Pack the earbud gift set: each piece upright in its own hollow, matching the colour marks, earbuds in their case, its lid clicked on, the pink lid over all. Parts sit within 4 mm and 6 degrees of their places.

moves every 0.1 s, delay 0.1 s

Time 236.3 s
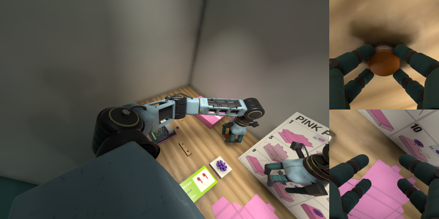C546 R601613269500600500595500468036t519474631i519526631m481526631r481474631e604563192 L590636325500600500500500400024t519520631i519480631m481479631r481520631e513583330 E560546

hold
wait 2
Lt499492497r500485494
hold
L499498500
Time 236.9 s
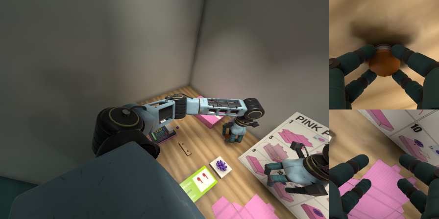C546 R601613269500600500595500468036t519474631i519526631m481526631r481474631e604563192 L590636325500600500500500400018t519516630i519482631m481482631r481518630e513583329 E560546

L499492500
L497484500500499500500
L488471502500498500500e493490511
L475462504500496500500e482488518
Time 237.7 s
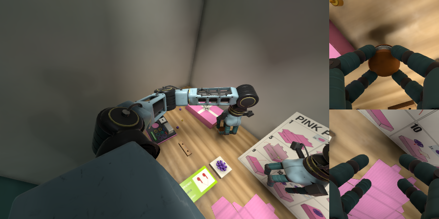C546 R601613269500600500595500468036t519474631i519526631m481526631r481474631e604563192 L575620328501600501508501400017t519516630i519482631m481484630r481518630e502579338 E560546

L426488515499489501500
L425492514499489502500
L425495514499488502500t500494498i500515494m500511496
L425498514499488502500
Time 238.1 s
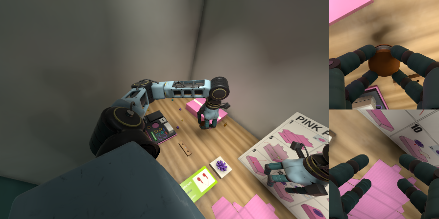C546 R602613269500600500595500468036t519474631i519526631m481526631r481474631e604563192 L550616333502600501520500402017t519515630i519482631m481484630r481518630e478576344 E560546

L425499514499488502500
L425500514500488502500
L425501514500488501500e432423472
L425503514500489501500
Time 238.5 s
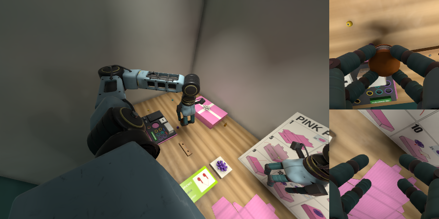C546 R602613269500600500595500468036t519474631i519526631m481526631r481474631e604563192 L525616337501600501534500406016t519515629i519482631m481485630r481518630e451559342 E560546

L425508514499489501500
L427513514499490501500
L436521512499491501500
L448527509500494500500
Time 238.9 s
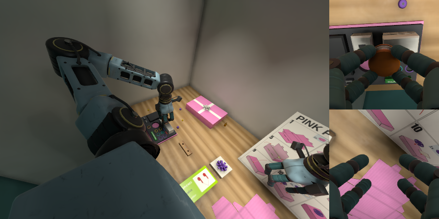C546 R602613269500600500595500468036t519474631i519526631m481526631r481474631e604563192 L500620343500600500546500411017t519516630i519482630m481484630r481518630e433534328 E560546

L466527505500496500500
L481523503500497501500
L493513500
hold
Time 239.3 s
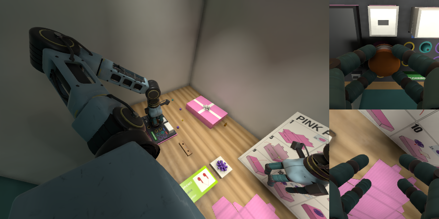C546 R602613269500600500595500468036t519474631i519526631m481526631r481474631e604563192 L489629345500600500550499414018t520517630i519482630m481483631r481518630e431528322 E560546

L499501498
hold
L499499499i501515494m501513495r501485495
hold
L500500500
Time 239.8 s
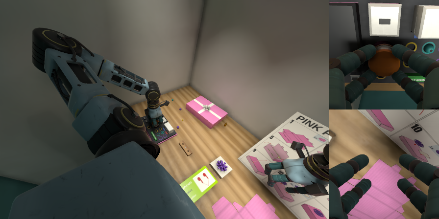C546 R602613269500600500595500468036t519474631i519526631m481526631r481474631e604563192 L488629345500600500551500414018t520517630i519482630m481482631r481518630e431529323 E560546

L499502500
L499503500
L499503499
L500505499
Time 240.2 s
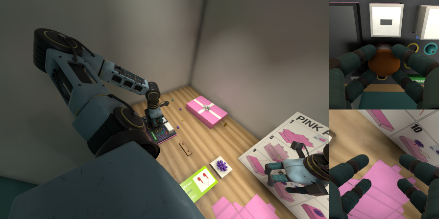C546 R602613269500600500595500468036t519474631i519526631m481526631r481474631e604563192 L488630345500600500551500414018t520517630i519482630m481482631r481518630e431529323 E560546

L500507499i501515494m501514495r501485494
L500508499i501515494m501514495r501485494
L500507498i501515494m501514495r501485494
Li501515494m501514495r501485494
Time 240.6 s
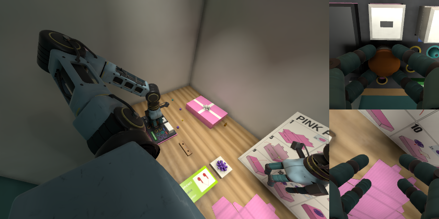C546 R602613269500600500595500468036t519474631i519526631m481526631r481474631e604563192 L488633345500600500551500414018t520517630i519482630m481482631r481518630e432530325 E560546

Lt498493498i501515494m501514495r501485494
L499500499i501515494m501513495r501485494
Li501515494m502513495r502485494
Li502515494m502513495r502485494
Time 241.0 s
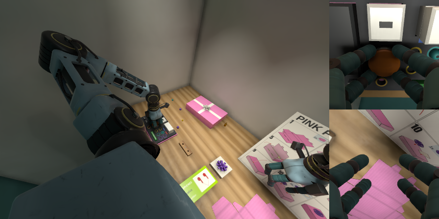C546 R602613269500600500595500468036t519474631i519526631m481526631r481474631e604563192 L488634345500600500551500414018t519517630i519483630m481482630r481518630e432530325 E560546

Lt499494499i501511496m501510497r501489496
Lt500498500i500504499m500504499r500496499
Lt500501500i500499500m500499500r500501500
Lt500503500i500497500m500497500r500503500
Lt500505500i500495500m500495500r500505500
Lt499507500i500493500m500493500r500506500
Lt499507500i500493500m500493500r500507500
Lt499507500i500493500r500506500
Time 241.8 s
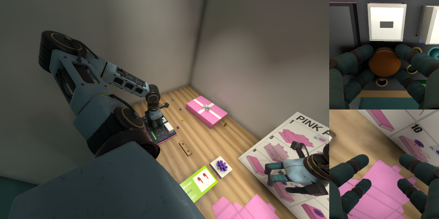C546 R602613269500600500595500468036t519474631i519526631m481526631r481474631e604563192 L488634345500600500551500414028t519522630i519478631m481478631r481523631e432530325 E560546

L500499499r500503500
L499496500t500500501i500494501m500496501r500500501
L499493500r500498500
L499489500t500498500
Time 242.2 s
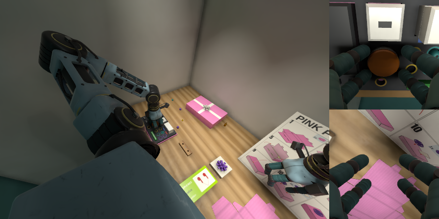C546 R602613269500600500595500468036t519474631i519526631m481526631r481474631e604563192 L488634345500600500551500414037t518528631i519475630m481475630r481528631e432530325 E560546

L499487499i500495501m500497501r500499500
L500487499i500498501m500499500
L500489499i500502500m500501500
L500493499i500504500m500502500
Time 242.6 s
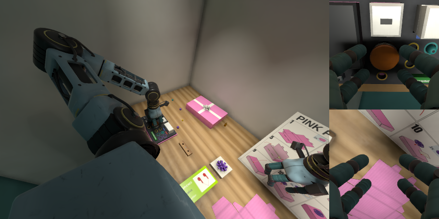C546 R602613269500600500595500468036t519474631i519526631m481526631r481474631e604563192 L488630345500600500551500414040t519526631i519470631m481472631r481526631e431528323 E560546

hold
hold
L500499499
hold
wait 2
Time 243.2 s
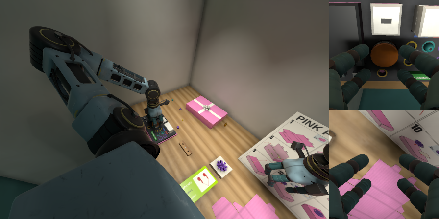C546 R602613269500600500595500468036t519474631i519526631m481526631r481474631e604563192 L488628345500600500551500414036t519526631i519474631m481474631r481526631e431528322 E560546

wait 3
L498497504501501499500t500496500i500506500m500506500r500495500
L496494511502502497500
L491493526504505492500t500496500i500506500m500506500r500495500e490498488
L486493540506508487500t500496500r500496500e486500484
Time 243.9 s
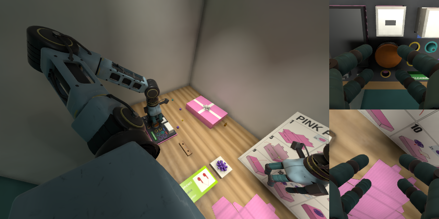C546 R602613269500600500595500468036t519474631i519526631m481526631r481474631e604563192 L487627347502600501549500413028t519523631i519478631m481478631r481523631e430527322 E560546

L481495554509512481500i500505499m500505499r500495499e481507481
L477496561511515477500i500501500m500501500r500498500e478518482
L477500561511515477500t500497499i500506498m500506498r500494498
L479503555509513479500t500499500i500499500m500499500r500500501
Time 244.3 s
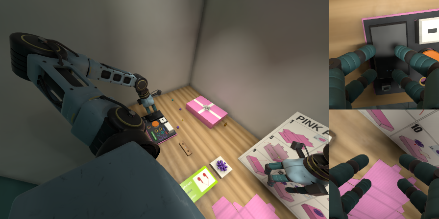C546 R602613269500600500595500468036t519474631i519526631m481526631r481474631e604563192 L482626366525597508536499407021t519520631i519482631m481482631r481519631e424529316 E560546

L485508540506509485500
L491510524504505491500r500502501
L496508510
hold
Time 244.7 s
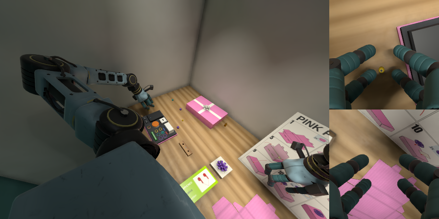C546 R602613269500600500595500468036t519474631i519526631m481526631r481474631e605563192 L477629379542590511526500404021t519519631i519482631m481482631r481518631e421540315 E560546

hold
hold
hold
L500504499
L500509499
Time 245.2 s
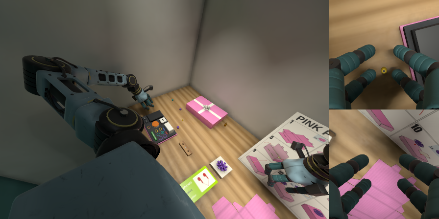C546 R602613269500600500595500468036t519474631i519526631m481526631r481474631e604563192 L477629380542590512526500403021t519519631i519481631m481481631r481519631e421541316 E560546

L500513499
L500514499
L500513499
L500510499
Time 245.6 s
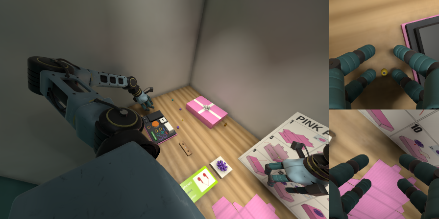C546 R602613269500600500595500468036t519474631i519526631m481526631r481474631e604563192 L477633380542590512526500403021t519519631i519481631m481481631r481519631e421543317 E560546

L500507499500500500500
L500504499
hold
Lr500501500
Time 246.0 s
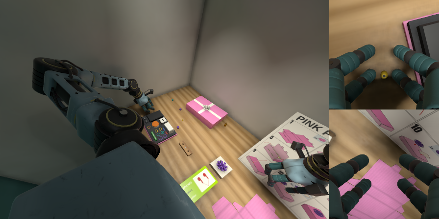C546 R602613269500600500595500468036t519474631i519526631m481526631r481474631e604563192 L477636380542590511526500403021t519519631i519481631m481481631r481518631e422544319 E560546

hold
hold
L500499499t500496500i500504500m500504500r500496500
L500498498
Lt500496500i500505500m500504500
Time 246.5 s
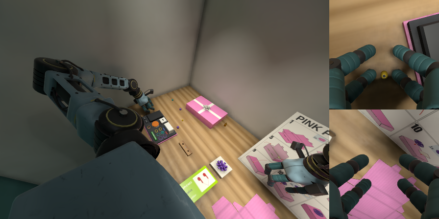C546 R602613269500600500595500468036t519474631i519526631m481526631r481474631e604563192 L477636380542590511526500403018t519517631i519483631m481483631r481518631e422544319 E560546

Lt500496500i500505500m500504500r500496500
L499498499t500496500i500504500m500504500r500496500
Lt500496500i500505500m500504500r500496500
Lt500496500i500505500m500504500r500496500
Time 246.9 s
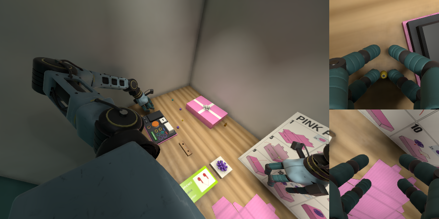C546 R602613269500600500595500468036t519474631i519526631m481526631r481474631e604563192 L477636380542590511526500403008t519512631i519488631m481487631r481513631e422543318 E560546

L500499499t500496500i500505500m500504500r500496500
Lt500496500i500505500m500499500r500501500
L500498499500501500500t500496500i500504500m500499500r500501500
L500494498500503500500t500499500i500501499m500503499r500497499
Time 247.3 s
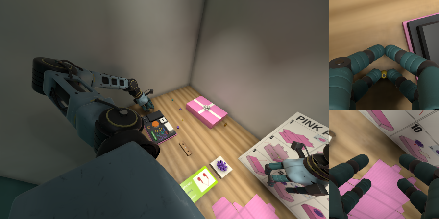C546 R602613269500600500595500468036t519474631i519526631m481526631r481474631e604563192 L477636380542590511526500403000t519508631i519493631m481488631r481512631e422543318 E560546

L501489496500507500500t500497498i500506497m500509497r500492497
L503481489500516500500i500505498m500508498r500492498
L505475480500525500500t500498499i500505498
L508475471500534500500m500506498r500494498
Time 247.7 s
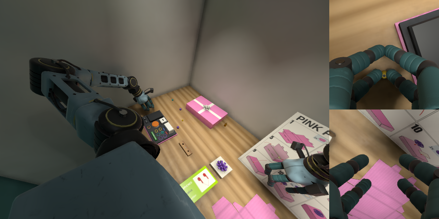C546 R602613269500600500595500468036t519474631i519526631m481526631r481474631e604563192 L478632378543590506515500401000t519507630i519494631m481490631r481510631e421543317 E560546

L510480465500540500500
L511487463500543500500
L511491463499544500500
L510495464499544500500
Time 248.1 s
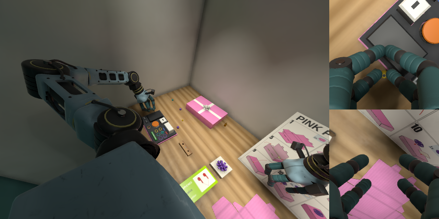C546 R602613269500600500595500468036t519474631i519526631m481526631r481474631e604563192 L481625366541590488469501405000t519507631i519494631m481490631r481510631e420543315 E560546

L509496464499544500500
L508498465499544500500
L508499465499545500500
L508500466499544500500e509508514
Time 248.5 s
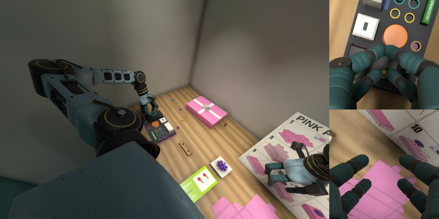C546 R602613269500600500595500468036t519474631i519526631m481526631r481474631e604563192 L484624354529590469426500433000t519507631i519494631m481490631r481510631e421544318 E560546

L508500466499544500500
L508501465499544500500
L508502464500543500500
L509505463500541500500
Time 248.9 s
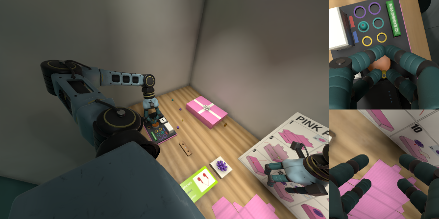C546 R602613269500600500595500468036t519474631i519526631m481526631r481474631e604563192 L486625342509590458402500479000t519507631i519494631m481490631r481510631e424546322 E560546

L508508465500536500500
L506511473500528500500
L504511482499519500500
L502508490499510500500
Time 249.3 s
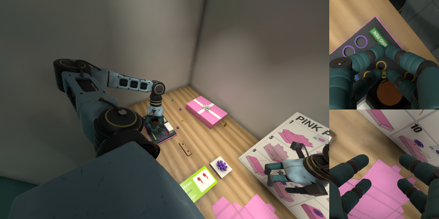C546 R602613269500600500595500468036t519474631i519526631m481526631r481474631e604563192 L489628333493590458401500517000t519507631i519494631m481490631r481510631e428547327 E560546

hold
hold
Li500504498
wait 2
L500501499
L500503499
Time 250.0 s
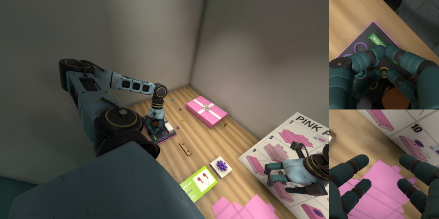C546 R602613269500600500595500468036t519474631i519526631m481526631r481474631e604563192 L489630330489590457403501526000t519507631i519494630m481490631r481510631e430548329 E560546

hold
L499503499t500498499
L499503499i500503499
L499504498
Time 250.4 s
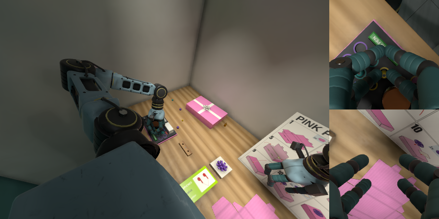C546 R602613269500600500595500468036t519474631i519526631m481526631r481474631e604563192 L489631330489590457403501526000t519507631i519494630m481490631r481510631e430548329 E560546

hold
hold
L500500499
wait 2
Lt500499499i500502498m500505498r500495498
Lt500503500i500498500m500501499r500499499
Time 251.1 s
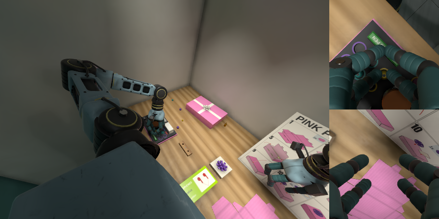C546 R602613269500600500595500468036t519474631i519526631m481526631r481474631e604563192 L489632330489590458403500525000t519507630i519494631m481490631r481510631e431548330 E560546

Lt500507501i500493501m500497500r500503500
Lt500507501i500491501m500496500r500504500
Li500493500m500496500r500504500
Lm500496500r500504500
Li500499500m500496500
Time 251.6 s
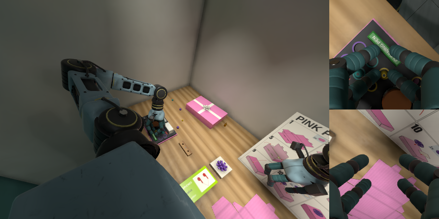C546 R602613269500600500595500468036t519474631i519526631m481526631r481474631e604563192 L489632330489590458403501525012t519514631i519487631m481487631r481513631e431548329 E560546

hold
L500498499r500502501
L500495499
L502485500m500500501r500501501
L507471502m500501500r500499500
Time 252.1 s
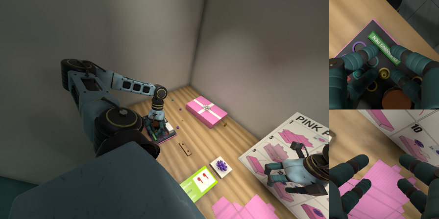C546 R602613269500600500595500468036t519474631i519526631m481526631r481474631e604563192 L489631330489590458403501525013t519515631i519485631m481484631r481516631e431548329 E560546

L519463509m500502500
L536464519
L551473527
L561484532
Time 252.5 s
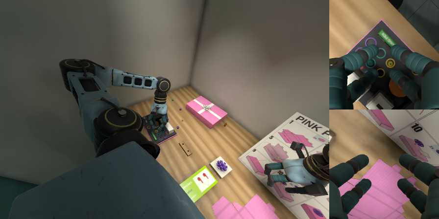C546 R602613269500600500595500468036t519474631i519526631m481526631r481474631e605563192 L495621334489590458403500525013t519515631i519485631m481485631r481515631e432549331 E560546

L565495533
L565504533
L559514530
L549526524
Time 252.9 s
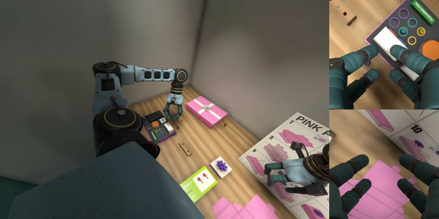C546 R602613269500600500595500468036t519474631i519526631m481526631r481474631e604563192 L515618345489589457403500526013t519515631i519485631m481485631r481515631e451557342 E560546

L535531517502500500500e542515508
L520529509
L509519504
L502510500
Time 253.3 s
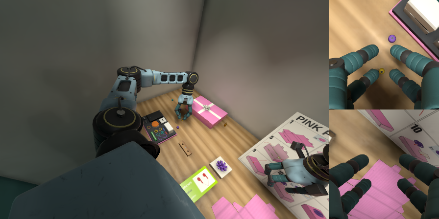C546 R602613269500600500595500468036t519474631i519526631m481526631r481474631e604563192 L529626353488589457403500526013t519515631i519485631m481486631r481515631e466562346 E560546

hold
hold
hold
L500501499t500504500i500495500m500495500r500504500
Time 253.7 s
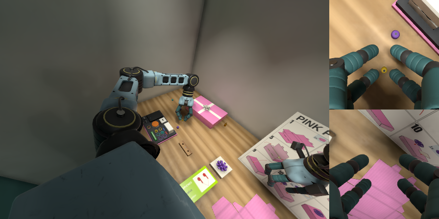C546 R602613269500600500595500468036t519474631i519526631m481526631r481474631e604562192 L530629353489590458403500526013t519515631i519485631m481486631r481515631e467563346 E560546

L499502498
L499506498i500496500m500496500
L499509498
L500511498
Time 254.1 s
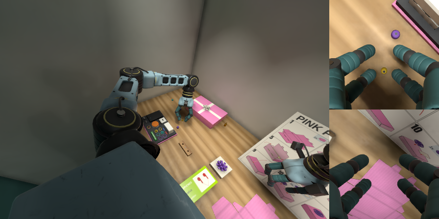C546 R602613269500600500595500468036t519474631i519526631m481526631r481474631e604562192 L530631353489590458403500526021t519519631i519481631m481481631r481519631e467563346 E560546

L500512499
L499510499
L499507499
hold
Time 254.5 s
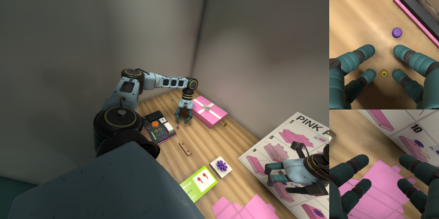C546 R602613269500600500595500468036t519474631i519526631m481526631r481474631e604562192 L530635353488590458403500526022t519519631i519481631m481481631r481519631e468564346 E560546

L500501499
hold
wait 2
Lt500494500i500505500m500505500r500494500
L499500498
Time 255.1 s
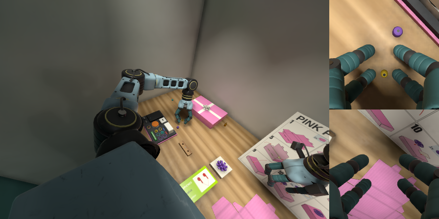C546 R602613269500600500595500468036t519474631i519526631m481526631r481474631e604562192 L530635353489590458403500526022t519519631i519481631m481481631r481519631e468565346 E560546

Lt500494500i500505500m500505500r500494500
Lt500494500i500506500m500505500r500494500
L500499499t500494500i500505500m500505500r500494500
Lt500494500i500505500m500505500r500494500
